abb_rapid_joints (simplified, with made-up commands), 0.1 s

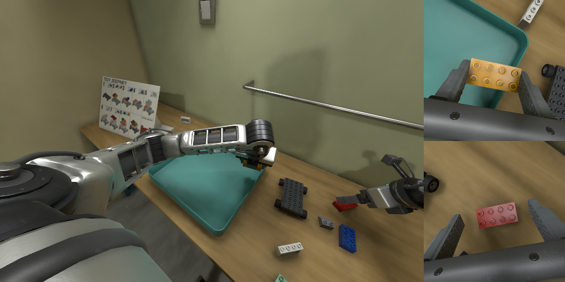R joints 40 16 -16 76 -140 88 -33, 588 -175 809, 32 35 -88, 73 -68 0, 88. L joints 56 32 -62 108 -143 98 72, 499 140 854, 45 10 -89, 22 -98 0, 62. Torso joints 359. Base. Head 35 38. Camera 111 49 1245, 64 45 -62, 57 -82 0
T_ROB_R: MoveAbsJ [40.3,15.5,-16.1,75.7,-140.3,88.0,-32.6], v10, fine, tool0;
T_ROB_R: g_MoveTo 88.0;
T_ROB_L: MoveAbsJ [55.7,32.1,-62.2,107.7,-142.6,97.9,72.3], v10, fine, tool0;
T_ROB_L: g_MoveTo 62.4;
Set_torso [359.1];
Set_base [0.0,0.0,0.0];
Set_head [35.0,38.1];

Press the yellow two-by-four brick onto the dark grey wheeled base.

T_ROB_R: MoveAbsJ [40.1,15.6,-16.0,75.7,-140.2,87.8,-32.6], v10, fine, tool0;
T_ROB_L: MoveAbsJ [60.3,24.3,-68.0,101.3,-142.0,96.8,75.2], v400, fine, tool0;
T_ROB_L: g_MoveTo 52.6;
Set_torso [360.3];
Set_base [-0.1,0.0,0.0];
